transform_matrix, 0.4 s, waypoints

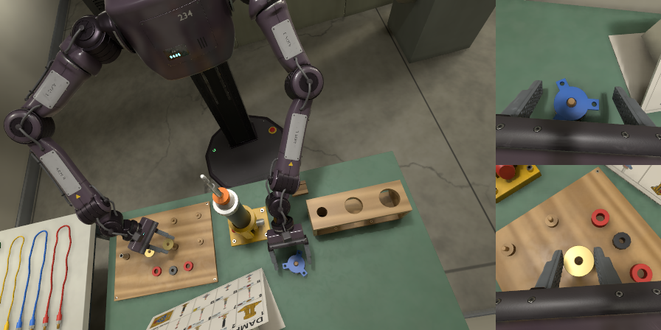R 543 -324 782, 34 46 -82, 81 -59 0, 41. L 722 79 767, 76 -7 -65, -10 -99 0, 96. Base. Camera 820 118 1745, -44 -8 -89, 25 94 -21
right matrix: 0.481 0.810 0.336 0.543 0.664 -0.587 0.464 -0.324 0.573 0.000 -0.820 0.782; gripper: 0.041
left matrix: 0.642 -0.101 0.760 0.722 -0.068 -0.995 -0.075 0.079 0.764 -0.004 -0.645 0.767; gripper: 0.096
base: 0.000 0.000 0.000

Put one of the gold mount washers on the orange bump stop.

right matrix: 0.437 0.847 0.301 0.535 0.695 -0.531 0.485 -0.275 0.571 -0.002 -0.821 0.924; gripper: 0.031
left matrix: 0.642 -0.101 0.760 0.722 -0.067 -0.995 -0.075 0.080 0.764 -0.003 -0.645 0.767
